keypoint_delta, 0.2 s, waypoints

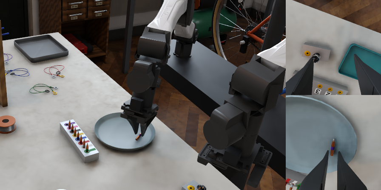R 63 660 891, -10 96 -26, 92 -1 -39, 17. L 265 572 670, 2 100 6, 87 2 -50, 75. Camera 686, 6 52 85, 99 -11 0

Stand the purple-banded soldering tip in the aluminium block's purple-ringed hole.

R499504499504500499496500502 L500500500
